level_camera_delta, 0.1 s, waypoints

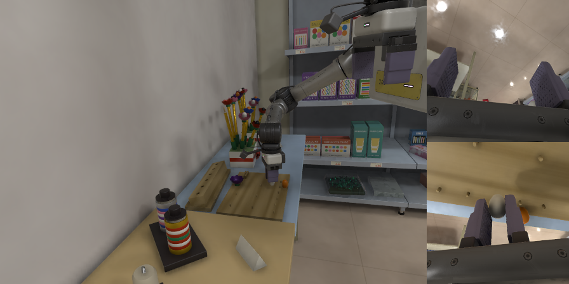R 177 448 917, 0 100 0, -5 0 100, 21. L 298 59 507, 0 100 0, -1 0 100, 94. Base. Camera 525, -3 30 95, 100 9 0

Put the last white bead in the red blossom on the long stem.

R489462532500499499498 L500500500 B500500500
